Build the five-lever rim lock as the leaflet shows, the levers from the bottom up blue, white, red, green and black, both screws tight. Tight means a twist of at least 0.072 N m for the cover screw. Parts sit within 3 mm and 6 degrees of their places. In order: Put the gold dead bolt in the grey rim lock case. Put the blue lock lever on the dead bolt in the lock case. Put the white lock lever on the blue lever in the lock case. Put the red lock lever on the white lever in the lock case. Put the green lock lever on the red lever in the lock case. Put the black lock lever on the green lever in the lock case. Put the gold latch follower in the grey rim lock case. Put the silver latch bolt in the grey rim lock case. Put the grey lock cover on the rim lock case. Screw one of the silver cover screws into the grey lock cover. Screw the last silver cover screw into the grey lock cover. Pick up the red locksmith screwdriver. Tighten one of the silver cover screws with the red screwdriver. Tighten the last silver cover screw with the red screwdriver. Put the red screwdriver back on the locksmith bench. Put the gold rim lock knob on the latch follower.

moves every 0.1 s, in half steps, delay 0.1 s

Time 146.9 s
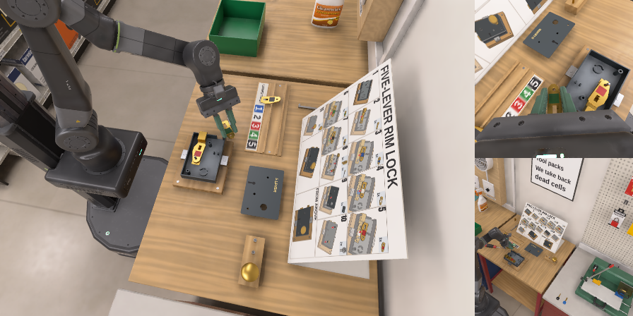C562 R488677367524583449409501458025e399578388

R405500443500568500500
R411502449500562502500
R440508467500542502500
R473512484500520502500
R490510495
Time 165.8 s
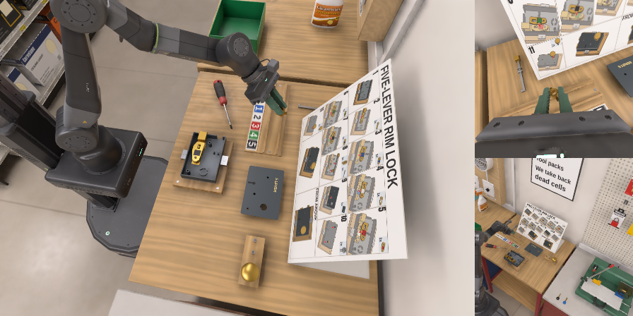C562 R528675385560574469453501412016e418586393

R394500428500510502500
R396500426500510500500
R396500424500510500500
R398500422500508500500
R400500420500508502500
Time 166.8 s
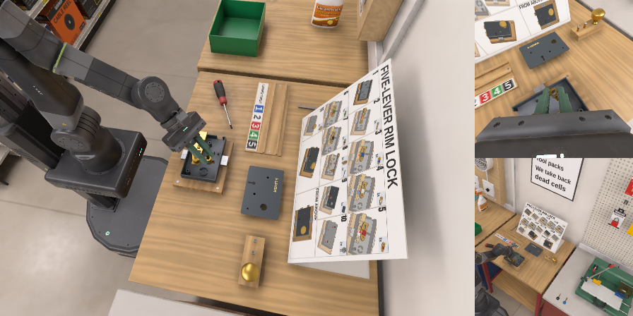C562 R473676343554574460440501420016e374573379

R487514489
R500510500
hold
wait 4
R500500502
R502500502
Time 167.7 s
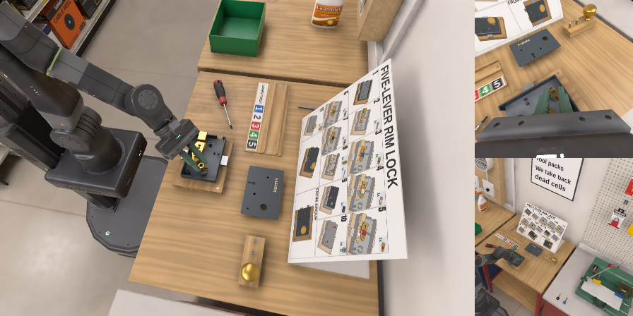C562 R472678341553575459439500421016e375573378

hold
R500500500
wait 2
R498500500
R498502500
R500506500
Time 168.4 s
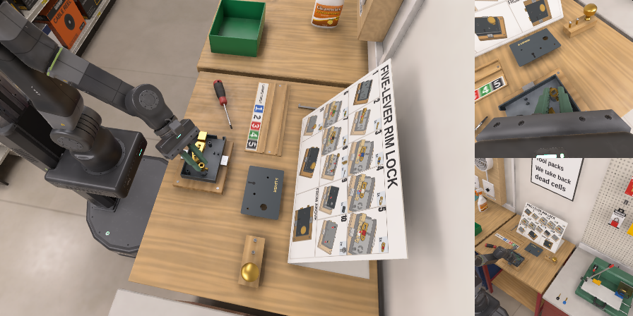C562 R472678342553575459439500421016e375573378

R500508500
R500510500
R498514500
R498516500
R500514500
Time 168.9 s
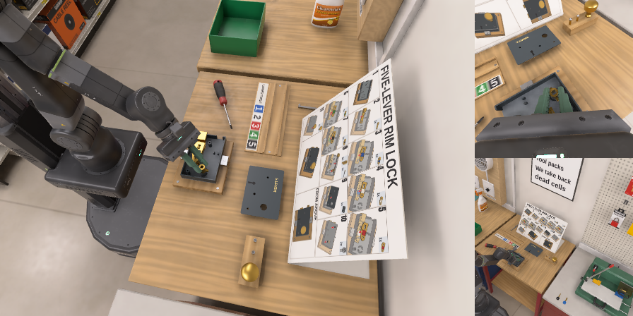C562 R472681342553575459439500421016e378574378

R500510500
R500506500
hold
hold
R498500500500498500515
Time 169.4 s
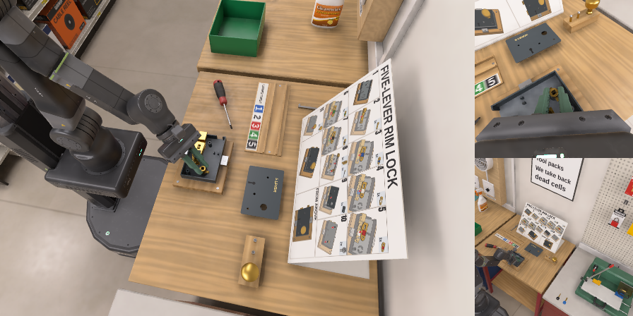C562 R472683341553575459439500421016e380574377

R498500500500500500509
hold
hold
hold
hold
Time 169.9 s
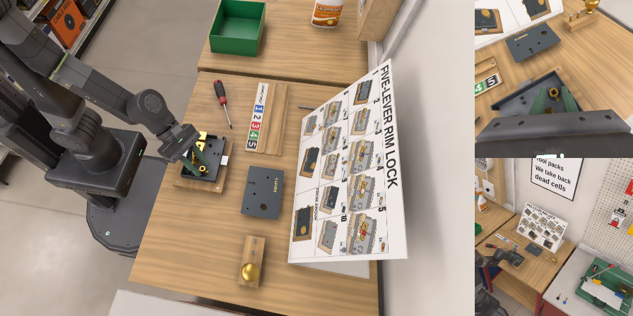C562 R472683341553575459439500421025e380574377

hold
hold
R502480500
R506462502502502496500
R519462515513514491500
R538472530527530485500
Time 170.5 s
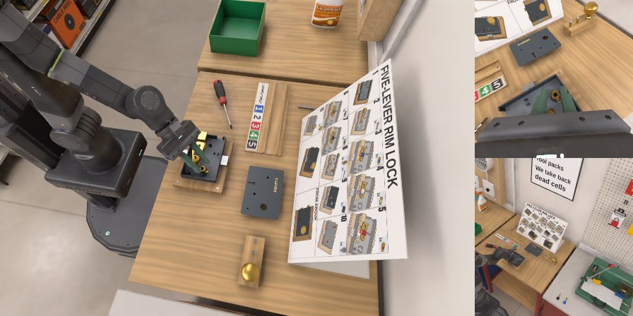C562 R473678342554574460437503422025e377573378

R554482541535540482500
R560488543539544478500
R560490543539544478500
R560490545539544478500
R559492547539546480500
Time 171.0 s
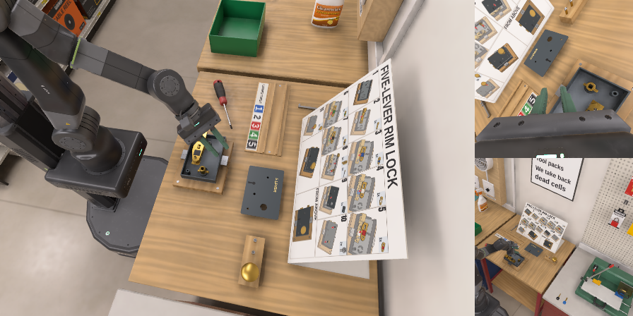C562 R489674354553578466417541463025e385574380

R559496547539546480500
R560496545539546482500
R560498545541546482500
R559500549541546482500
R559502549539548484500
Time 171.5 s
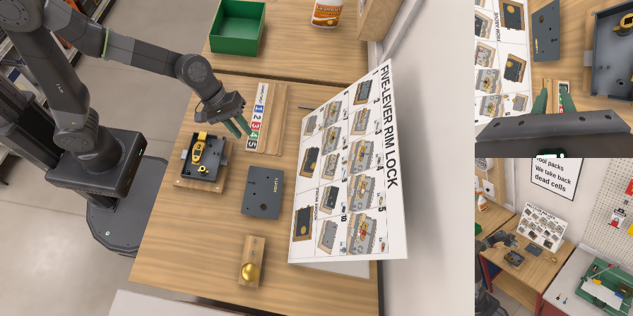C562 R504673366553580472420558514025e395576383

R559502549539548484500
R559504549539548484500
R559506549541548486500
R559508551541548488500
R559508551539548488500
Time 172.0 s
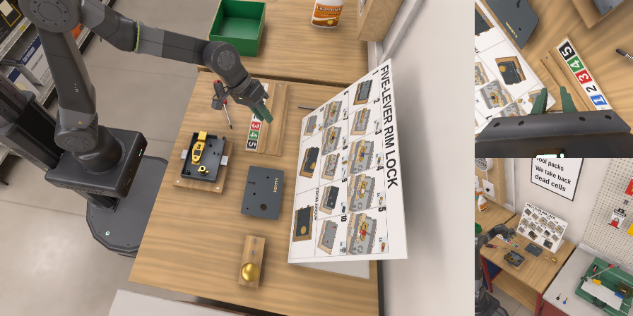C562 R522675381552583479450549571025e412583389

R559510551539548488500
R561512551539548488500
R561512553539550490500
R561512551538550492500
R561512549538548492500
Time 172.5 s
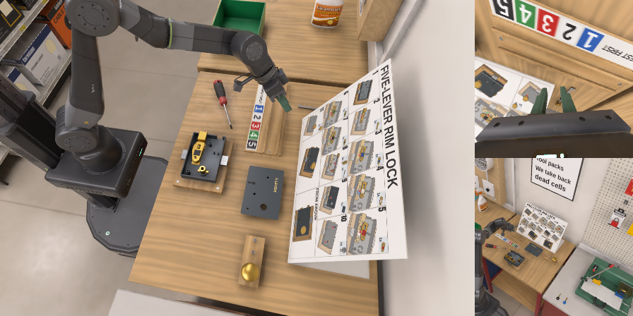C562 R537678394551585484489524596025e423589394

R562512541533540492500
R562512529526532493500
R561514511516520497500
R560514497508510498500
R548512493
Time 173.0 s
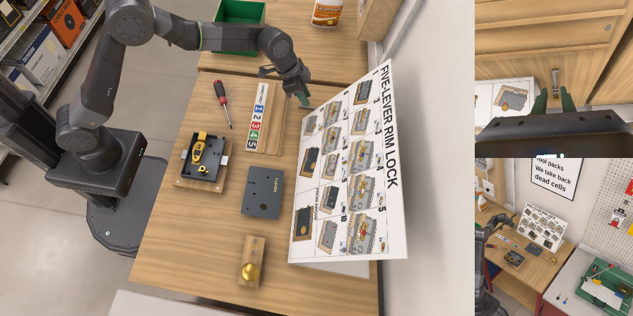C562 R555683402550586489520501598025e437600399

R532506494
R512502495
R502498496
hold
hold
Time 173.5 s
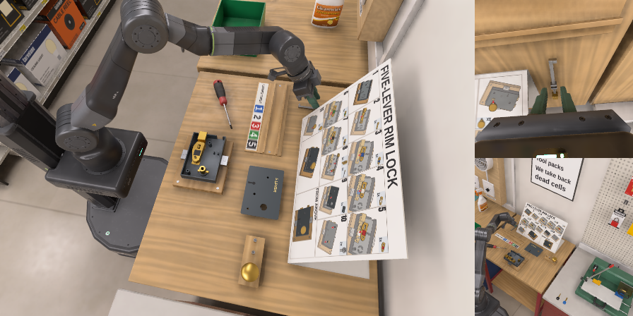C562 R561684402551586489520500598025e444606400

hold
hold
R496498498
R496496498
R496496498
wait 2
R498506498
R498516500
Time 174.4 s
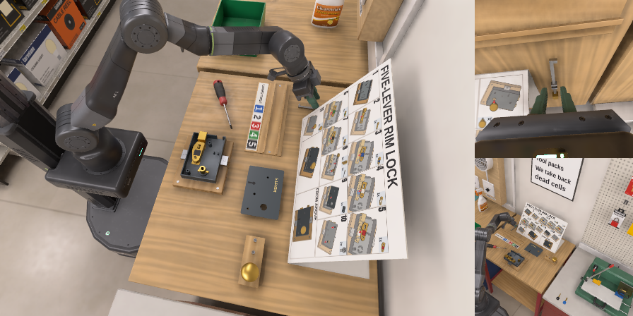C562 R561684401551585489520500598025e444606400

R498522500
R498522500
R498520498
R498516498
R498508498
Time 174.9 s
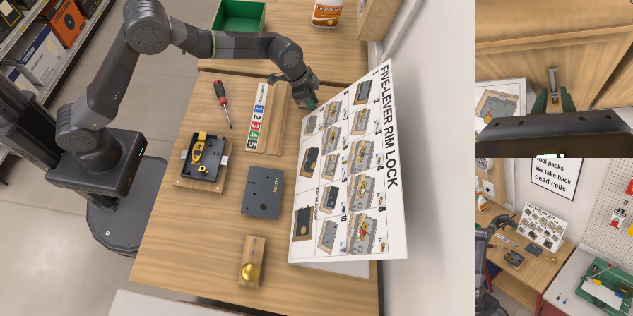C562 R561690402551586489520500598025e445608400

R498502498
R498500498
R498500498500500500475
hold
hold
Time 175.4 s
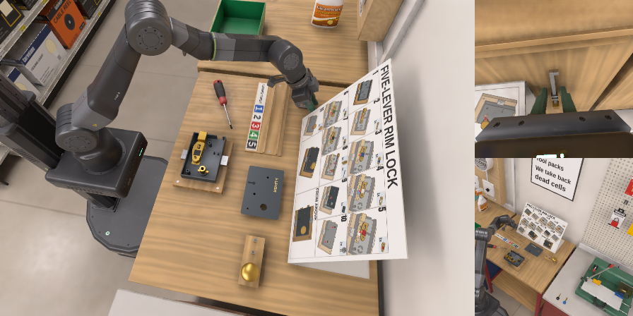C562 R561692401551586489520500598025e446608400

hold
hold
hold
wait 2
R498486500
R496476500
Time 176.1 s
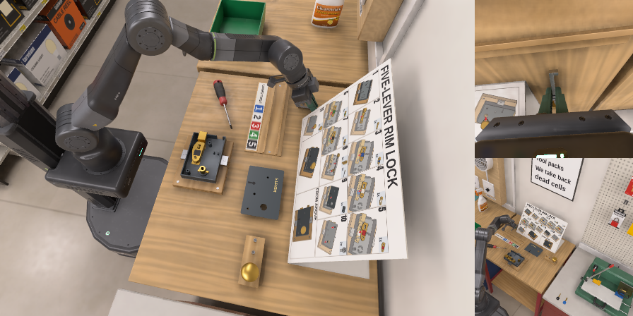C562 R561691401551586489520500598006e446608400

R486466501
R474464503
R456466508
R441470511
R445476509
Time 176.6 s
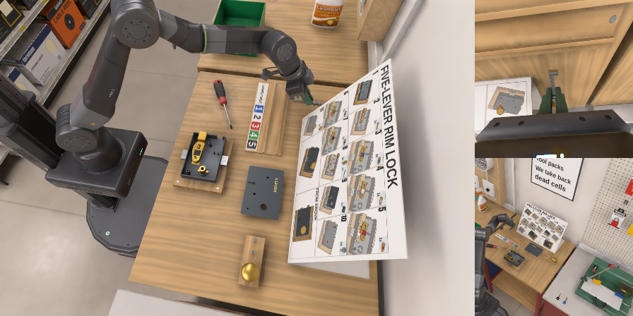C562 R554684403551586489520500598006e440602400

R462484506
R480492501
R492496500
hold
hold
R475496481500484500500
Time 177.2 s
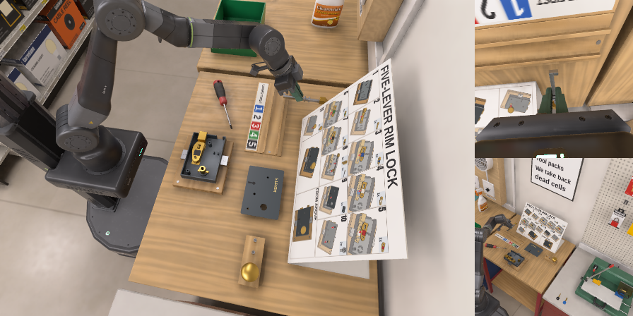C562 R547681404550586489520500598006e433597399

R448494461500466500500
R423492440502452498500
R410494431502442500500
R404492427500438500500
R404492427498436500500
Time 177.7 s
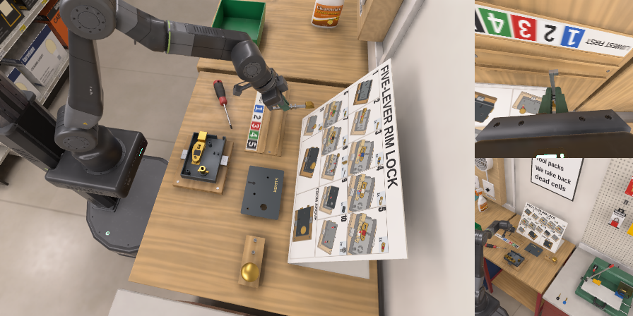C562 R533680393551585507487500599006e421587389

R402494428500436502500
R402494428500436502500
R402494426500436500500
R400492426500434500500
R400494426500434502500
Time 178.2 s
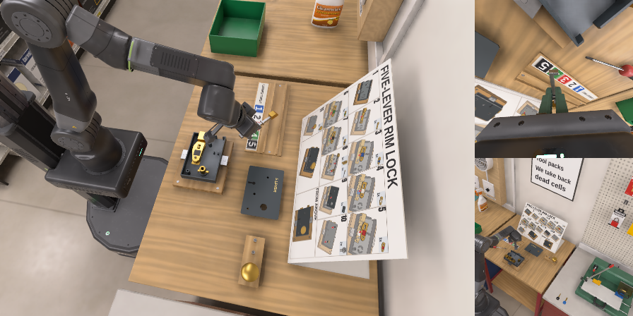C562 R507679373539585534433501575006e407580375

R400494426500436502500
R402496428500438502500
R409498435500442502500
R442506459500462502500
R475514483500484502500
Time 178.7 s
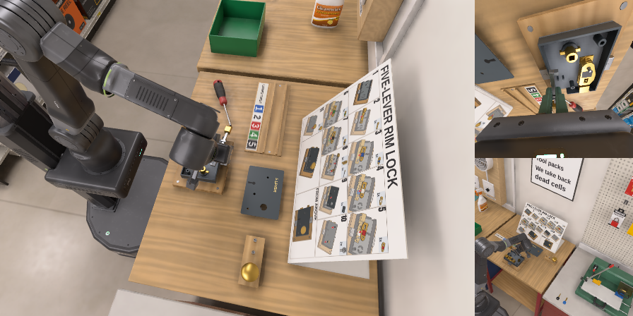C562 R480678353512585550403501522006e404580365

hold
hold
hold
R498500500
hold
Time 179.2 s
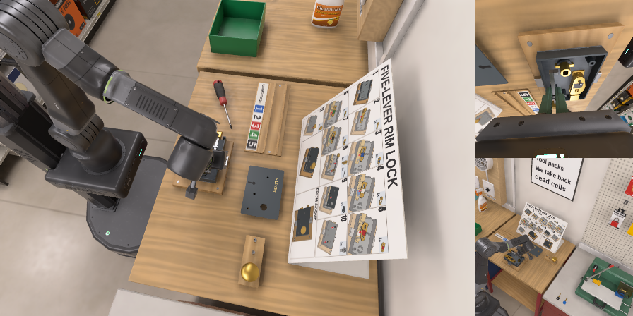C562 R479680351510586551402500519006e405581364

hold
R500500500
R500502500
R500504500
R498510502
R498516502
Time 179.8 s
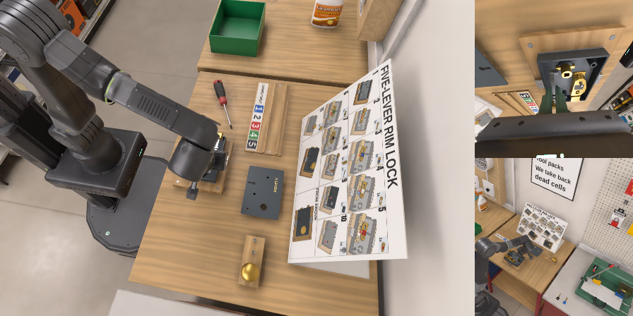C562 R479681351510586551402500519006e406581364

R498518502
R498518500
R498516500
hold
R498502502
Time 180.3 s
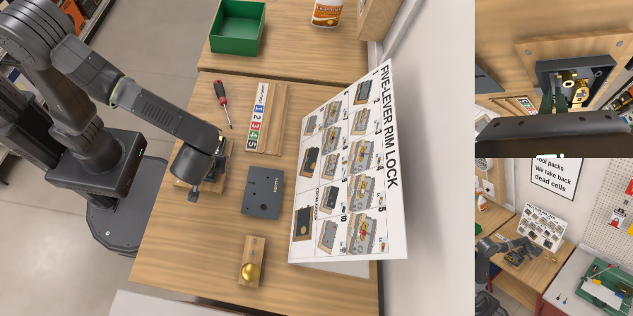C562 R479686351510586551402500519006e408582363

hold
hold
R500500500500500500514
R500500500500500500507
hold
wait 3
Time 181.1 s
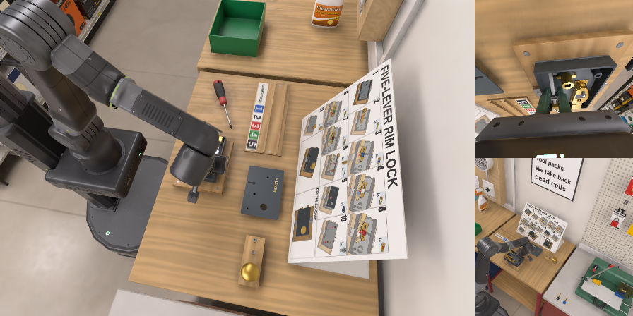C562 R479686351510586551402500519013e409582363

R500500502
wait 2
R500474502
R502450500498500500500
R517442487484500501500
R534452472470500504540
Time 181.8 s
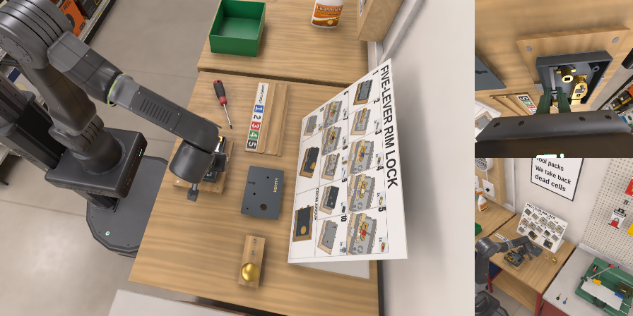C562 R479682351509586550402500519012e406581364

R552466461453500509540
R565474450439500513540
R573482444431500514540
R575492444431502512540
R575506444431500512540
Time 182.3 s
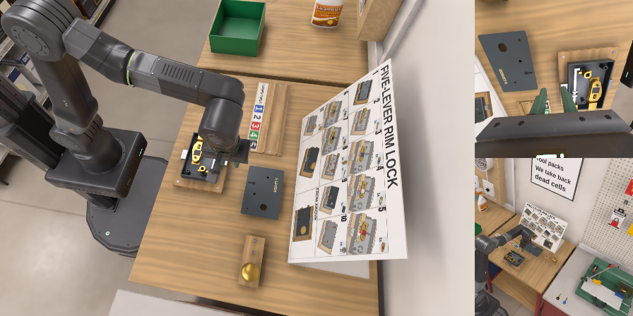C562 R494672340501600507402499519039e413583369

R573516444431500512540
R567528450437500513533
R556534459445500511500
R533532476466498506500
R511524491
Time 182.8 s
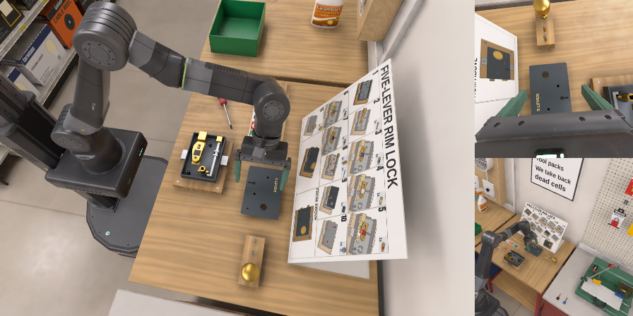C562 R513677326490587452402499520110e435596374

R496512498
hold
hold
hold
hold
hold
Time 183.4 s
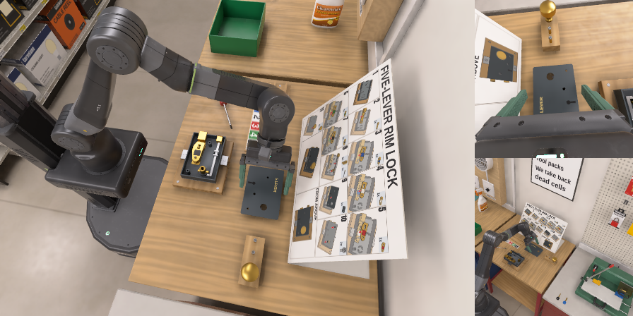C562 R514681325490584447402500519110e437598375

R498500500
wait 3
R498506502
R498514502
R498520500
R498520500
R498518500
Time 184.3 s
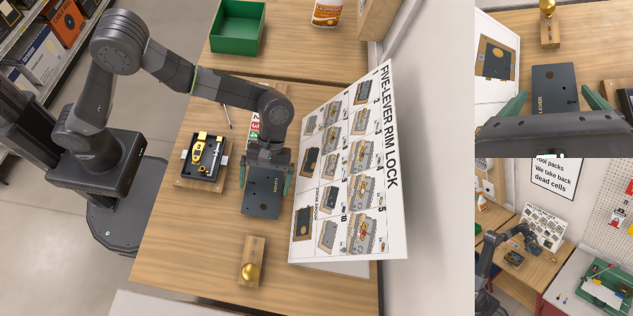C562 R514684325489584447402499519110e438599375

R498514500
R498510500
R498506500
hold
hold
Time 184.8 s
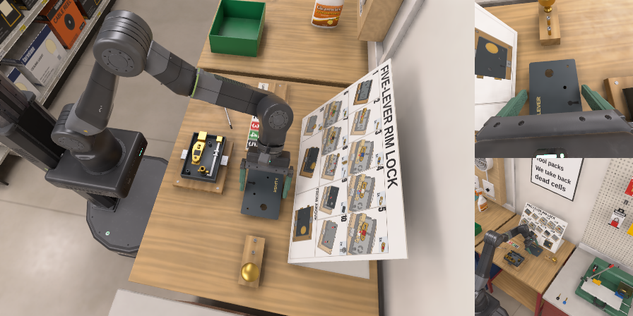C562 R514688325489584447402500519110e440600375

R498498502498500498460
R498498502498500498460
R498498500500500500460
hold
hold
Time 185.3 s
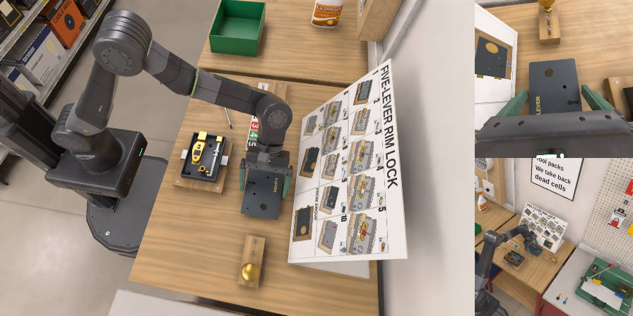C562 R514688325490584446402500519110e439600375

R498498500500500500490
R498498500500500500490
R498498500500500500490
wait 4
R498468500
R496440502
R488444507
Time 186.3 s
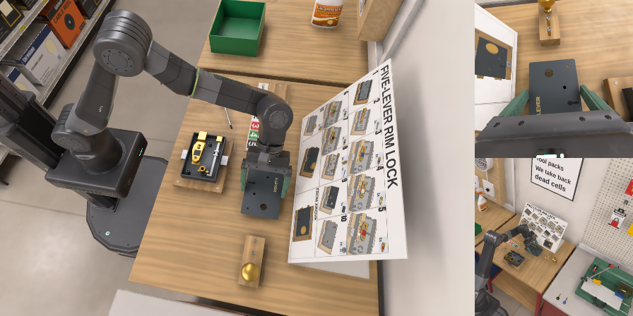C562 R514686325489584446402500519104e439599375

R477466515
R450484533
R421490550
R407494559
R404498561
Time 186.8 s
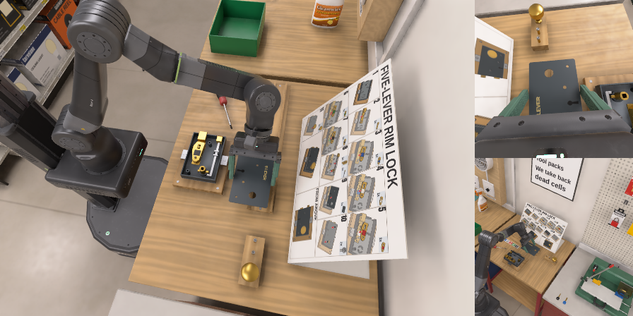C562 R504678332490584446402500519104e428591378

R407500559
R407498559
R407498559
R413500555
R442506537
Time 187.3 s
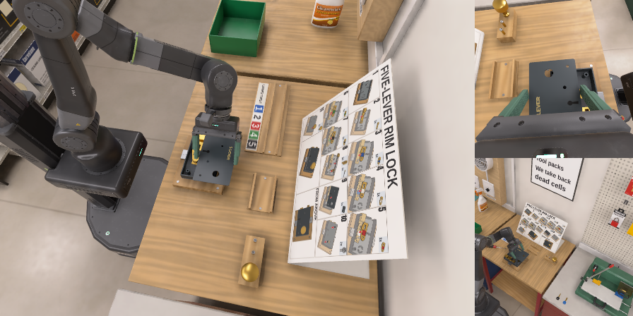C562 R479678348490584446402500518104e407580384

R473510517
R494508504
hold
hold
hold
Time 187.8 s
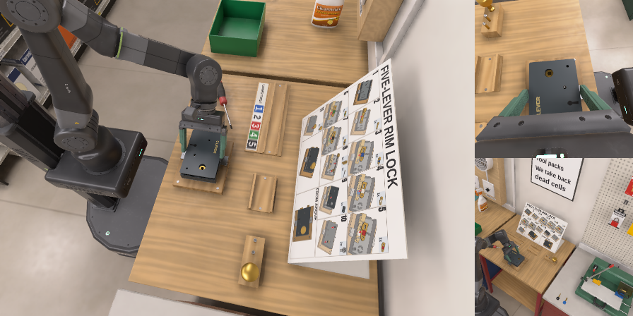C562 R471679353490584446402500519104e402579385

R498500500
R498502500
R498504498
R498504498
R498504500
R498504502
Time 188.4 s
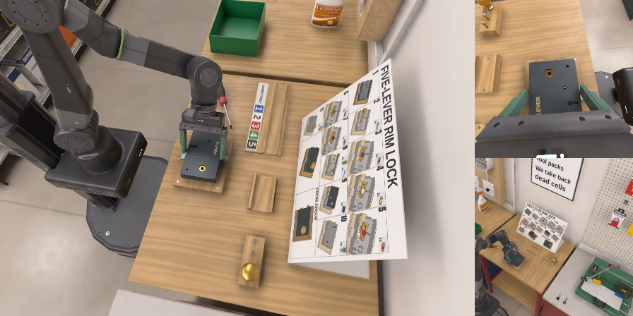C562 R471681352489584446402500519104e402579385

hold
R498500500
hold
hold
R498500500500500500514
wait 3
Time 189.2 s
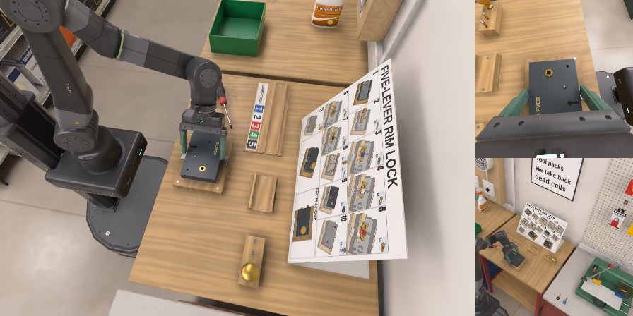C562 R471682352490584446402500519105e403579385

hold
hold
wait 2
R502484494502498500500
R507470484504494498460
R527474451512480497460
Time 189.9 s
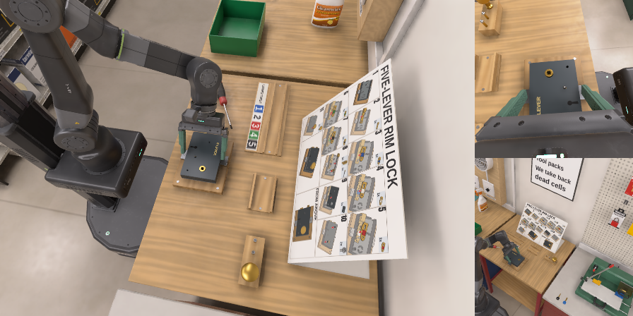C562 R471681352490584447402500518110e402579385

R547490418522466499460
R558498397526460499460
R558498395526458499460
R560498395526456501460
R560498395528456506460
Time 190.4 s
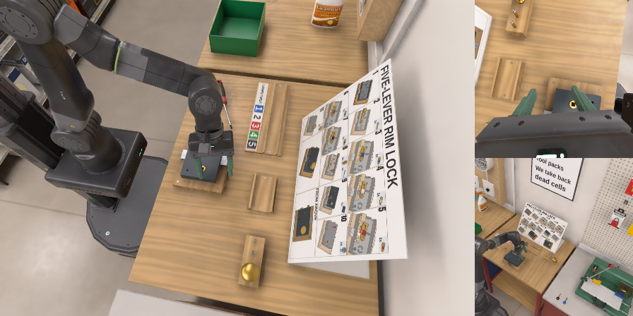C562 R483677331504593463401500489070e404579376

R562500395526456507463
R560500397526456507500
R560500399523456511500
R555498403521458513500
R544498424517466511500
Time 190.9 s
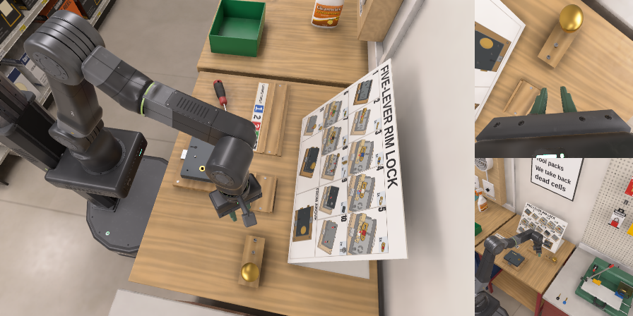C562 R502677301504600492415499447020e428595353

R529498448512476507500
R513496475506488502500
hold
hold
hold
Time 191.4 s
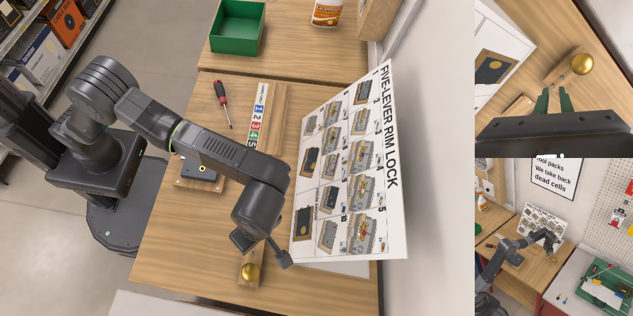C562 R507677291500600500424500435020e434602346

R500500502
hold
R500498504
R500498504
hold
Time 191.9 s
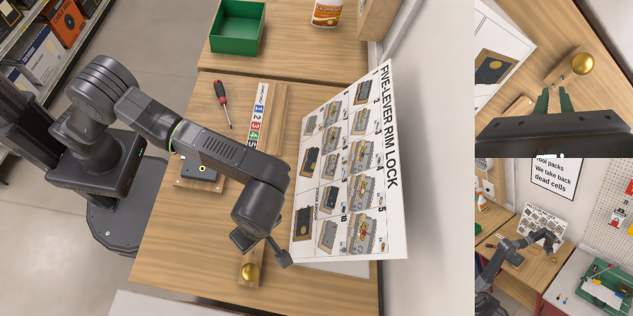C562 R508677291500600500424500435020e434602346

hold
R500506502
R500514502
R500518502500498500500
R498518502
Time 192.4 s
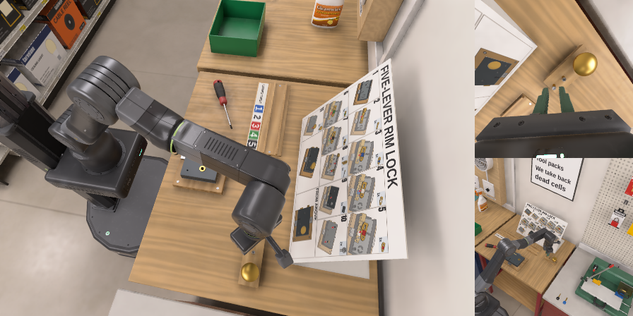C562 R508680291500600500424500435020e435602346

R498516502
R498512502
R498508502
R498504502
hold
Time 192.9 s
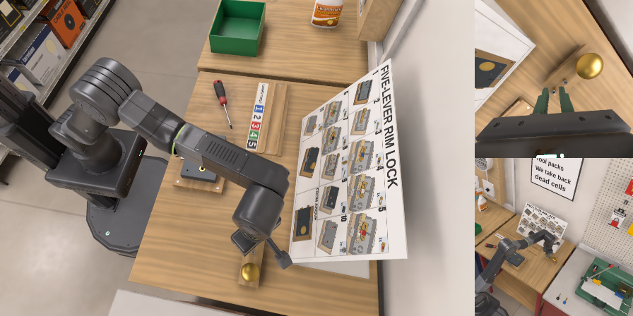C562 R508684291500600500424500435020e436603346

R498498502500500500480
hold
hold
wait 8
R498496502
hold
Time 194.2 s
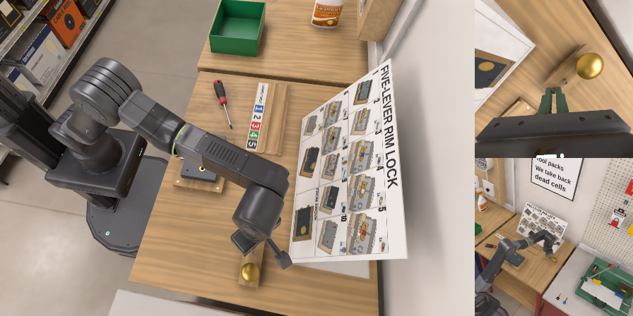C562 R508684291500600500424500435008e436603346

hold
hold
R498476502
R498456502
R498460506
